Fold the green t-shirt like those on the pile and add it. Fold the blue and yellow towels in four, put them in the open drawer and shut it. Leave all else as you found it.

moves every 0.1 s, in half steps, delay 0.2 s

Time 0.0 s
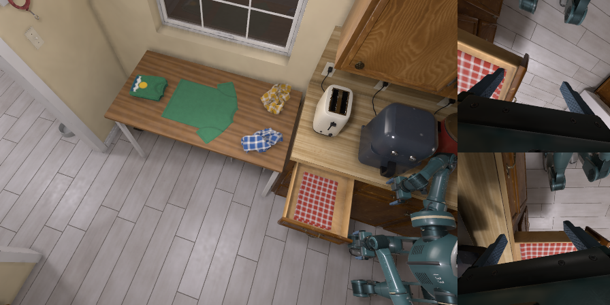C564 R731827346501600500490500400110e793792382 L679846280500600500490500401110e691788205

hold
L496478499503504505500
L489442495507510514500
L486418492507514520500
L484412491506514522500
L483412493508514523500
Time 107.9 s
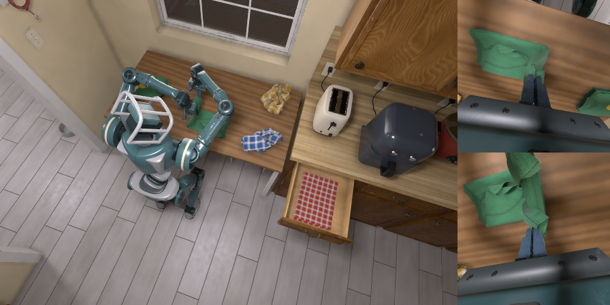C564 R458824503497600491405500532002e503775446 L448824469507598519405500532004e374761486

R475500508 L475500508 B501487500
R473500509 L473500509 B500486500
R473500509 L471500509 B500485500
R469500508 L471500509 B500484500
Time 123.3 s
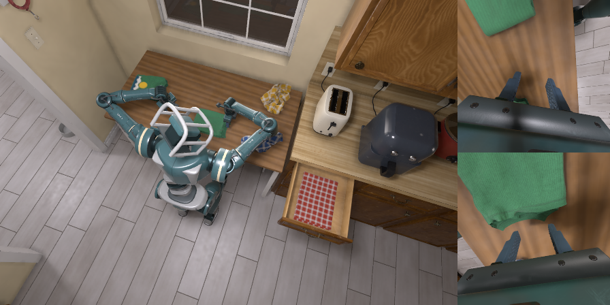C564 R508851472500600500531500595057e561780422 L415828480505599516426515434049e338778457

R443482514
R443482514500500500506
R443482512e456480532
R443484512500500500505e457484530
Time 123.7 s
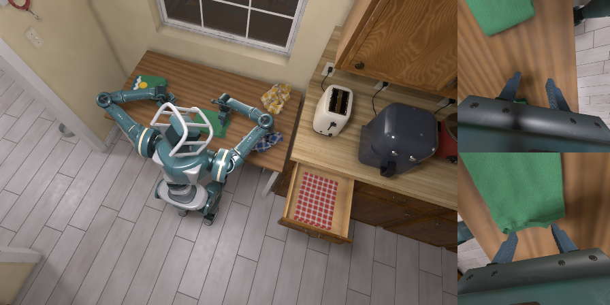C564 R497846475500600500531500595071e554778428 L415828480505599516426515434049e338778457

R443484514
R447484513
R467490506
R489496501
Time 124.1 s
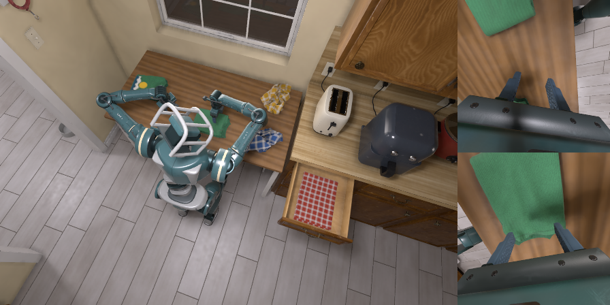C564 R483843478500600500531500595076e545775434 L415828480505599516426515434049e338778457

L500500500
hold
R498504501
R493516502
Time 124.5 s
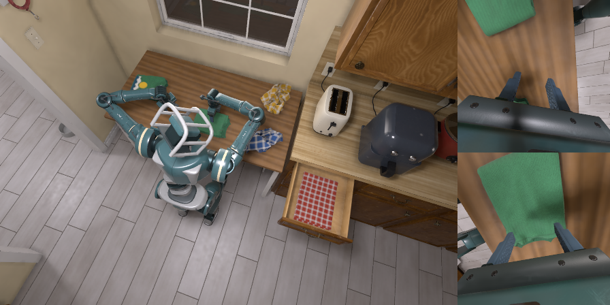C564 R483842478500600500531500595076e544775435 L415828480505599516426515434049e338778457

R489532503
R486538505
R486540505
R486540505
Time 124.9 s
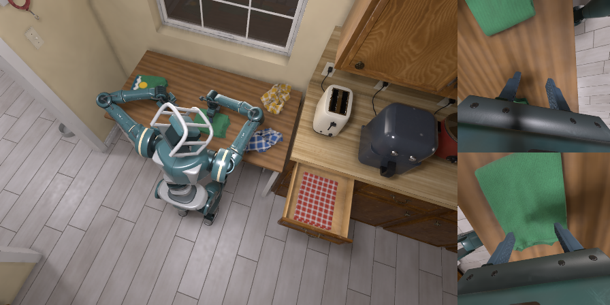C564 R481849478500600500531500595076e542778437 L415828480505599516426515434049e338778457

R486538505
R491536504
R496538501
R500538500
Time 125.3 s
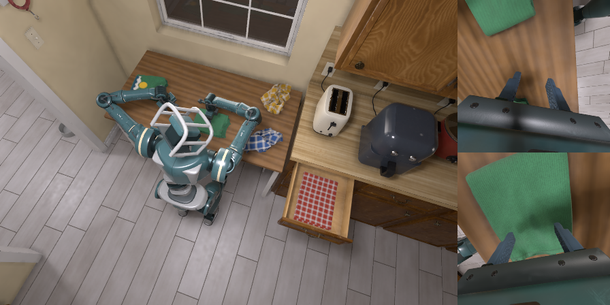C564 R478857479500600500531500595076e539782439 L415828480505599516426515434049e338778457

R500534500
R500520500
R500508500
hold
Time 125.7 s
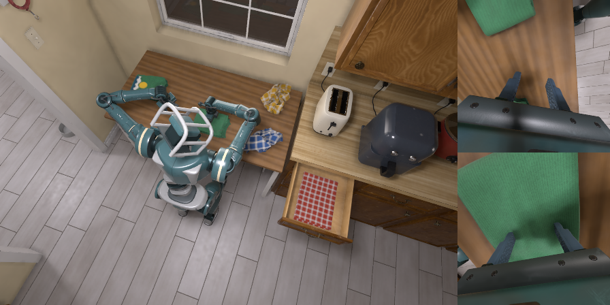C564 R478863479500600500531500595076e539786440 L415828480505599516426515434049e338778457

hold
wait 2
R500504500
R500506500
R500506500
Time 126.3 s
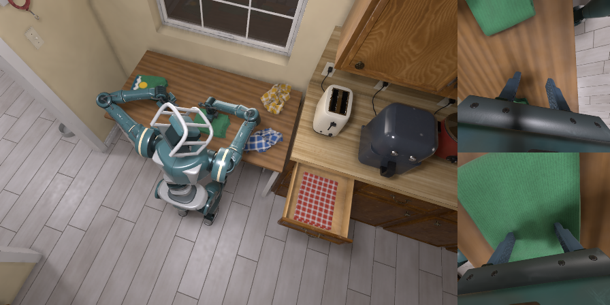C564 R478863479500600500531500595076e539786440 L415828480505599516426515434049e338778457

R500504500
R500504500
R500504500
R500504500
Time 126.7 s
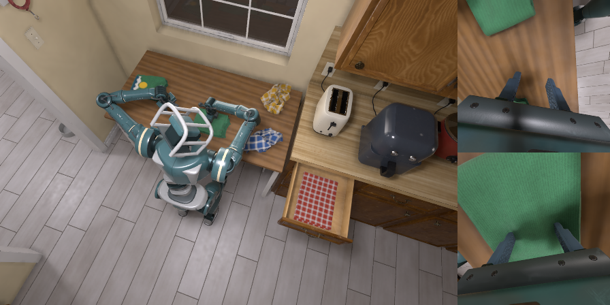C564 R478864479500600500531500595076e539786440 L415828480505599516426515434049e338778457

R500504500
hold
R500504500
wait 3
R499504496
R498504491
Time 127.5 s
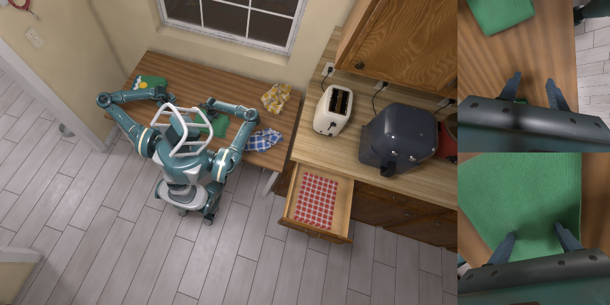C564 R478865479500600500532500595076e539787440 L415828480505599516426515434049e338778457

R497504487
R494504482
R493504480
R492504477
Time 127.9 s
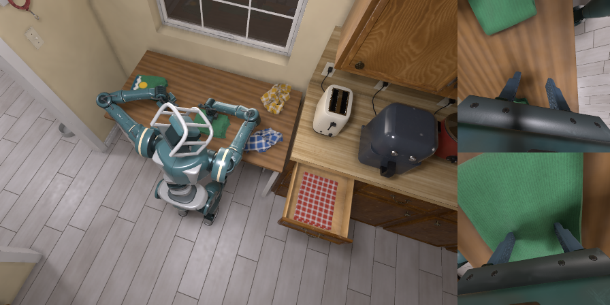C564 R477865476500600500531500595076e539786440 L415828480505599516426515434049e338778457

R492504475
R492504475
R494506476
R494504478
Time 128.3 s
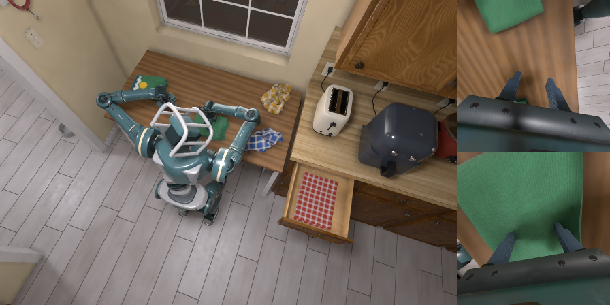C564 R476865472500600500531500595076e540786440 L415828480505599516426515434049e338778457

R493504480
R494504482
R497506487
hold
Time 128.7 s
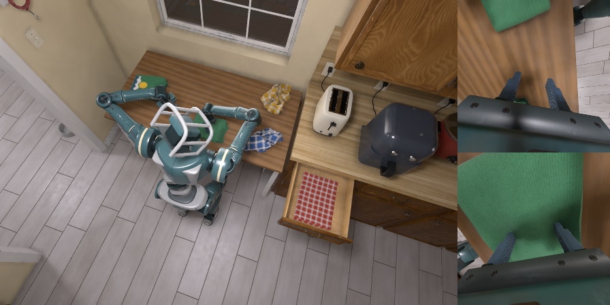C564 R474865468500600500531500595076e540785440 L415828480505599516426515434049e338778457

hold
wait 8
R499504496
R499504489
R496506484
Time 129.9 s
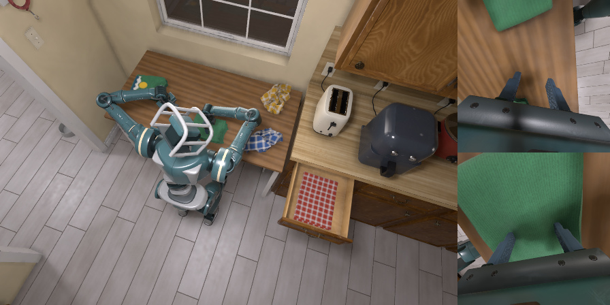C564 R474865468500600500531500595076e540785440 L415828480505599516426515434049e338778457

R493506480
R492504475
R493506473
R491506471
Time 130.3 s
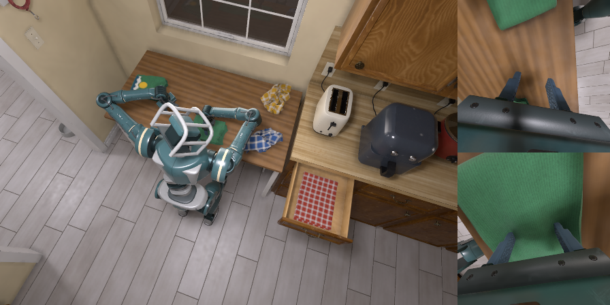C564 R473865464500600500531500595076e540785440 L415828480505599516426515434049e338778457

R490506468
R490506466
R490504466
R490504466
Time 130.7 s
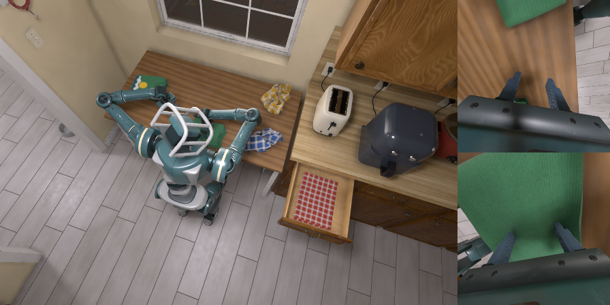C564 R471865458500600500531500595076e540785440 L415828480505599516426515434049e338778457

R490506468
R491504471
R491504473
R492506475
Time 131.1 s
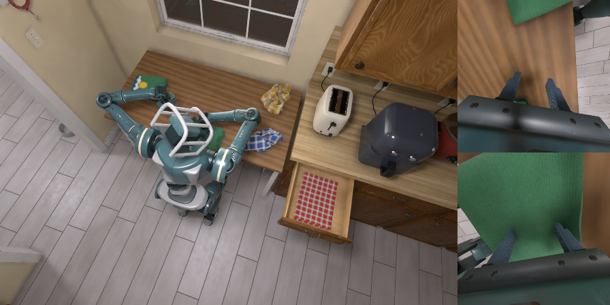C564 R469865452500600500532500595076e539784440 L415828480505599516426515434049e338778457

R494504478
R495504480
hold
hold
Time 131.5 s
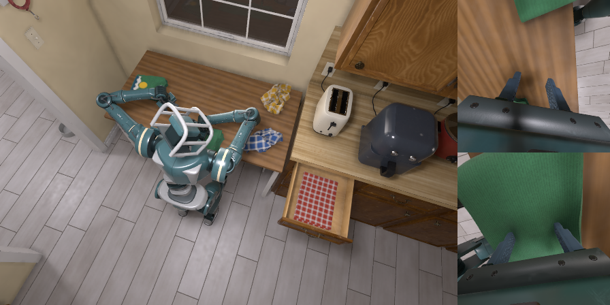C564 R468865447500600500531500595076e538784440 L415828480505599516426515434049e338778457

hold
R501490498 L513502497498490493506
R501474498500498500500 L525506492495482488511
R502464501 L530508489493478486500
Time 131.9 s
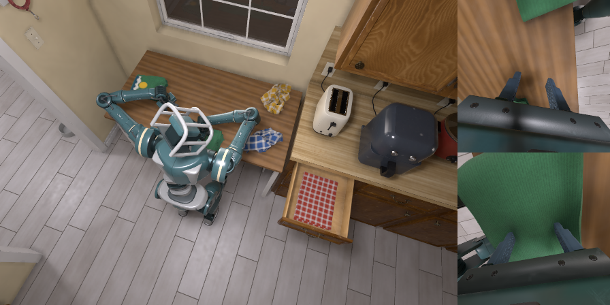C564 R468864447500600500531500595076e538784440 L416828480507598516428516432055e338778458

R501462502 L530506489494478484506
R499462502 L531506492494478484500
R503462503 L531508492493478486504
R520460511507500504500 L528510497497480489500
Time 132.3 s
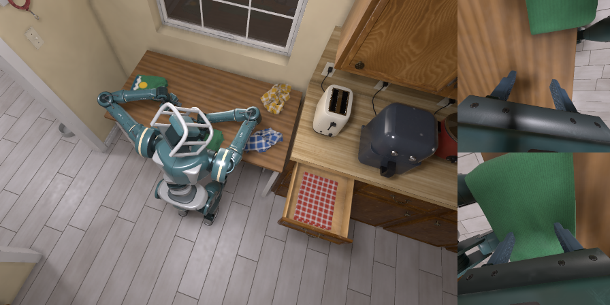C564 R468856447500600500531500595076e539779439 L423829477515598513443520420066e339779459

R537460518513500506503 L527510501498484493504
R542460522517500507500 L526512503497486495500e517490515
R544460522517498507500 L526512505497486495504e517492515
R544460522517498507500 L524510504500486494500e517494513
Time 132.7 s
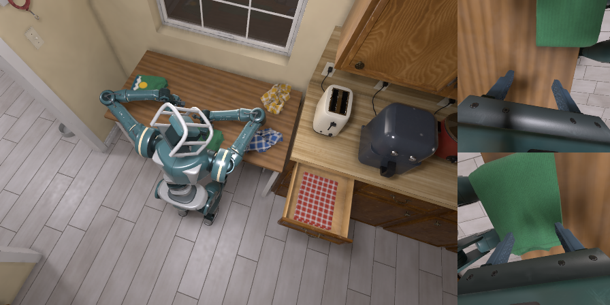C564 R474847450496600508531493595079e548775432 L429832477520597513455520413074e343778462

R544460522517498507503 L526510505500484494504
R542460520517500507500 L526512505499484496500
R540464519515500504500 L524512504497486495500
R526478513510500503500 L514508502
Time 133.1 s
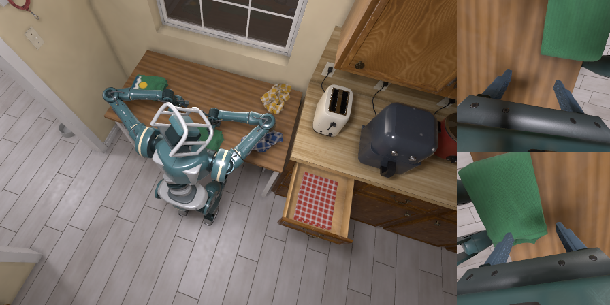C564 R483839455491597521530483594082e559773421 L434834478522597514466521408082e347777465

R509492505 L504502501
hold
hold
hold
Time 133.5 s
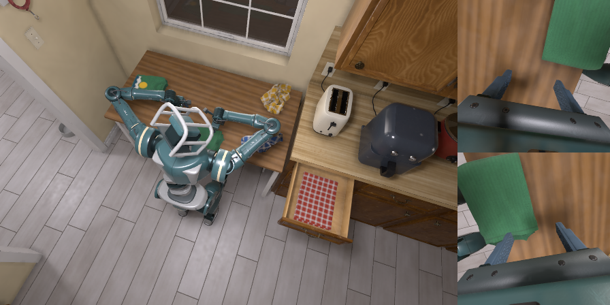C564 R487836456490596525530479593082e562773417 L436835478523596514469521407082e348777466

B494500500
B484500500
B472500500
B460501500
B451501500
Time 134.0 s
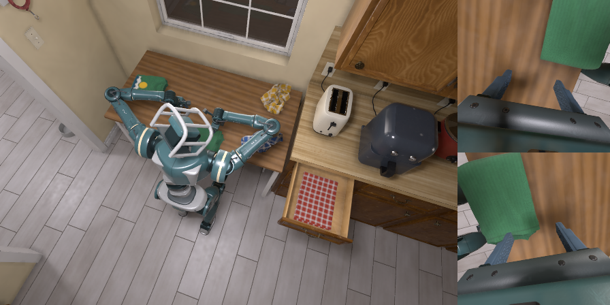C564 R486836453490596525530479593082e560773411 L435835475523596514469521407082e346777461

B444501500
B439500500
B435500500
B434500500
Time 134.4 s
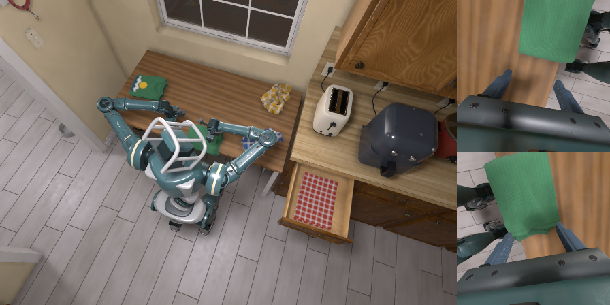C564 R478836432490596525530479593082e553773389 L427835454523596514469521407082e338777439

B435501500
B438501500
B443501500
B451500500
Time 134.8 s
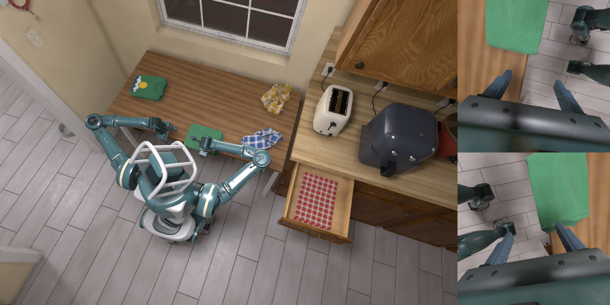C564 R469836405490596525530479593082e544773362 L418835427523596514469521407082e329777412

B460500500
B470500500
B481500500
hold
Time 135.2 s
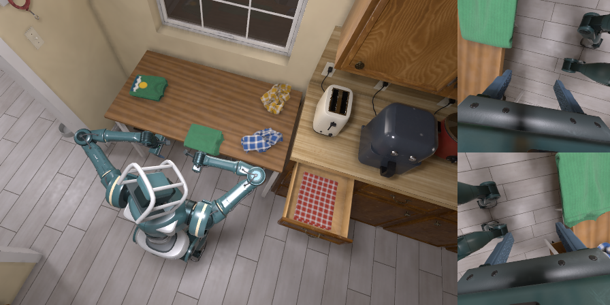C564 R463836385490596525530479593082e538773345 L412835408523596514469521407082e324777395

hold
hold
hold
hold
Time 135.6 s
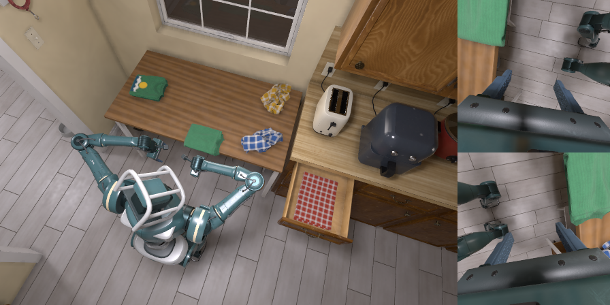C564 R462836383490596525530479593082e538773343 L411835405523596514469521407082e323777393

hold
hold
R507514514508498500500 L512514509507500496500
R515526529519498499497 L526528517515502490497
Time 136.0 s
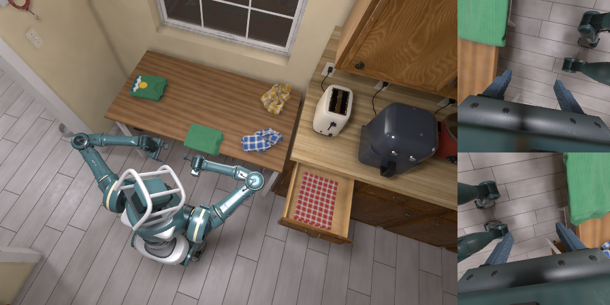C564 R462836383490596525530479593082e538773343 L411835405523596514469521407082e323777393

R518532534523498500500 L534534519518502488500
R518532534523498500500 L532532519520502487500
R518530534523498498500 L532532521520502487500
R517530536523498498500 L532532521520504489500
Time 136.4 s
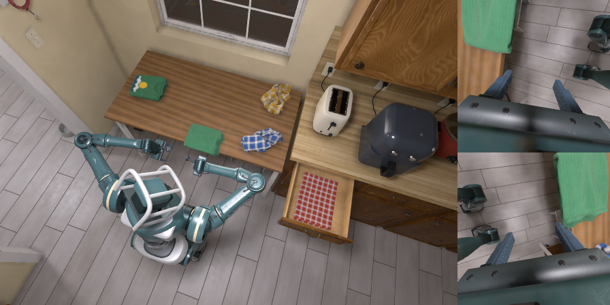C564 R465842389490592539529465589079e540778342 L417841409531592525470535411079e326780396

R518532534521498499500 L532532521518504488500
R518530534521498499497 L530532518518502486500
R518530534523498498500 L530532518520502487497
R516530533523498498500e507530496 L530532518520502489500
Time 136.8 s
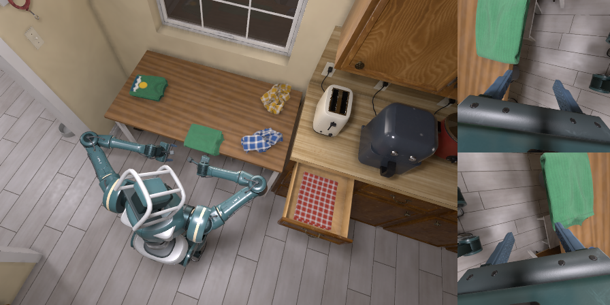C564 R469849397490584553527451583079e543784341 L424848413540584537472549417079e329785399

R513530528519498499500 L528530520517502492500
R510530525515500498500 L523530523514500493500e523522514
R508530525514500495500 L521530522514500495500
R508530525514500495500 L519530522514500495500
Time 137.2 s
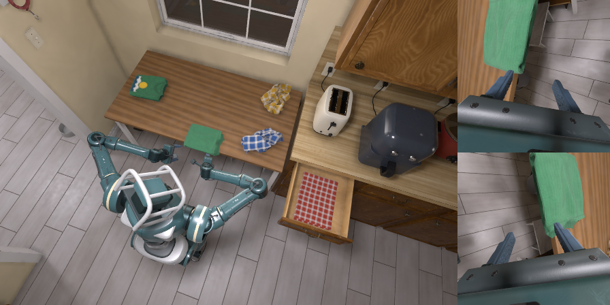C564 R472855403490576564525439575076e544791340 L430855417546576546475561425076e334791402

R508530525514500495500 L520528520514500495500
R508530525512500495500 L519528522514500495500
R508530525512500495500 L520530520514500495500
R508526525513500497500 L519528524513500497500
